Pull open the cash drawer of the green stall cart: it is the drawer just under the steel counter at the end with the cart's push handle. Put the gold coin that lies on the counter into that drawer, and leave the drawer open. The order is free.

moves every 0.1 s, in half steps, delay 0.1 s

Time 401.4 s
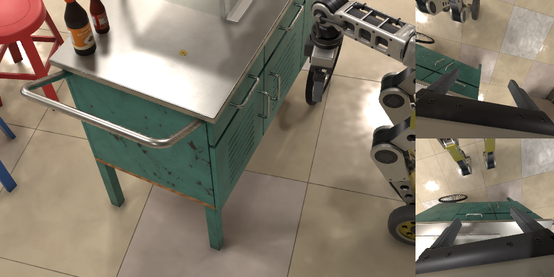C553 R578744576500600500473500404110e606692643 L551768491500600500473500404110e605708443

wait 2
Le502482505
Le505466510
L499504504504498501460e503474510
L493516513511492504460
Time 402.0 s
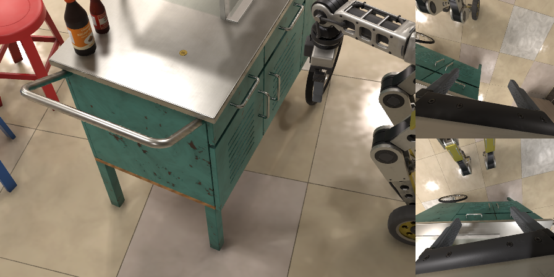C553 R577744576500600500473500404110e606692643 L551768491500600500473500404110e605704444

L488532523518484509460
L480546533528478512500
L477556541533474514500
L475558542536472517500
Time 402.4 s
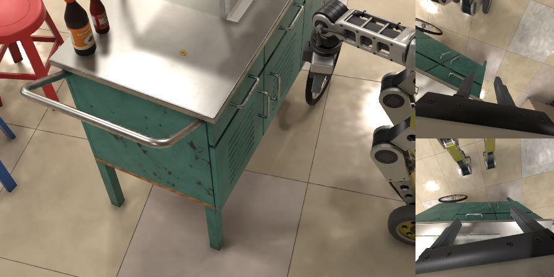C553 R578744576500600500473500404110e606692643 L548774495494599513483511402040e606709442

L475556542536470517500e516602478
L472554543537470515500e521624484
L473554541537472515500e525628494
L473554541535472516500e529612502
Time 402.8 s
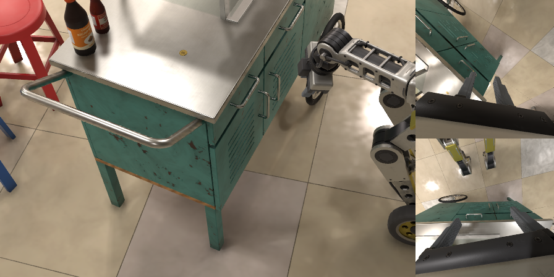C553 R578744576500600500473500404110e606692643 L542787504477591535501536407040e609730438

L473552539535472516500e529592508
L471552539536472517500e531590515
L472554537535470516500e536598523
L473552535535470516500
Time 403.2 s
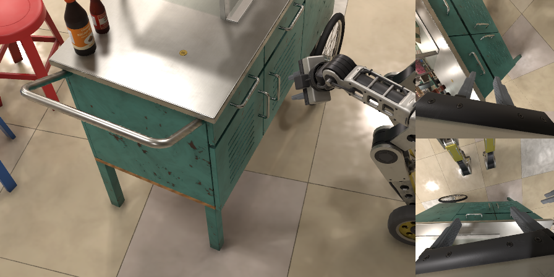C553 R578744576500600500473500404110e606692643 L536798513458575551513561422040e615752439

L473550535536472517500
L473552533537472515500
L475554534535472515500
L473552533535470516500
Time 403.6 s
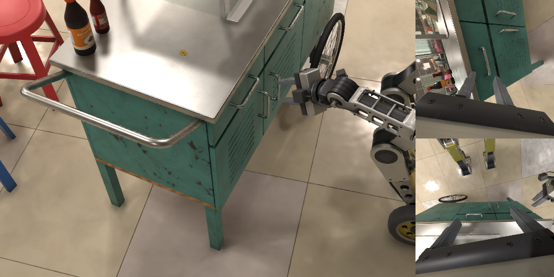C553 R577744576500600500473500404110e606692643 L531809521439554557520581445040e624774449

L474552531535470516500
L476552532535472515500
L477550528533474514500
L481542523527476514500
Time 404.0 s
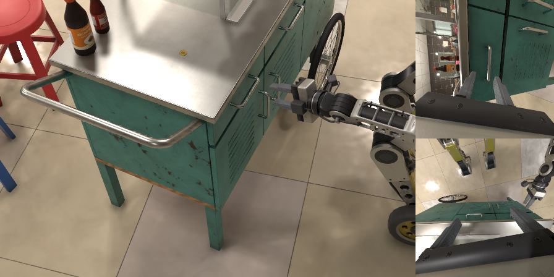C553 R578744576500600500473500404110e606692643 L525820528422531554518594472040e631791465

L485534518522480510500
L489524513517486506500
L491516507511492504500
hold
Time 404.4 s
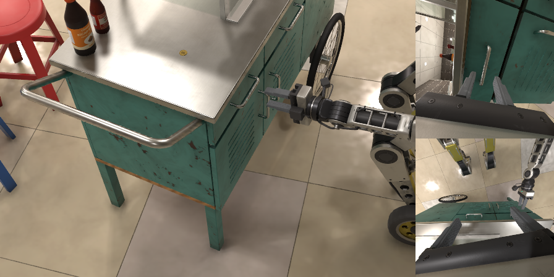C553 R578744576500600500473500404110e606692643 L522828532412516546513599492040e629796474

hold
hold
hold
L475502517
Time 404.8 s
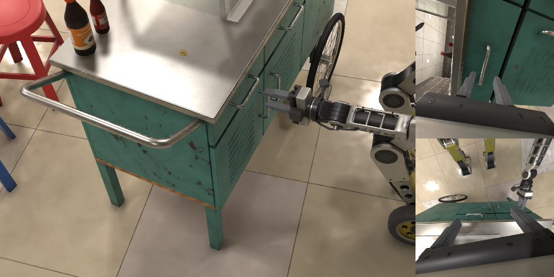C553 R578744576500600500473500404110e606692643 L521829533412514545513599494040e628796474

L451502531
L446504534
L457506525
L466504518
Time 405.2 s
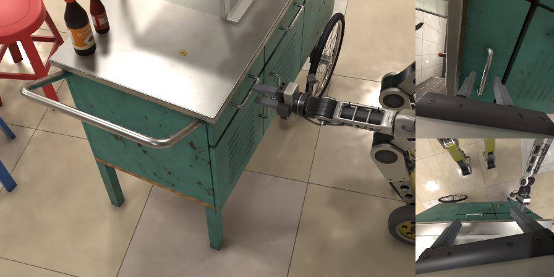C553 R577744576500600500473500404110e606692643 L512829538412514545513599494040e621797480

L474504512
L487502506
hold
hold
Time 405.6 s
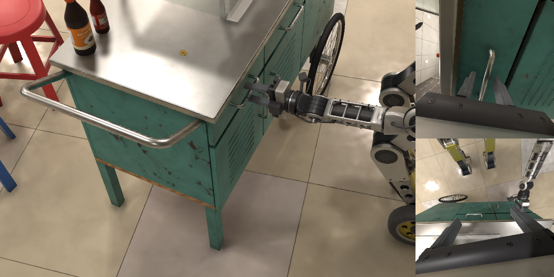C553 R577744576500600500473500404110e606692643 L507830540412514545513599494040e615797482

hold
L500500500500498500460
hold
hold
hold
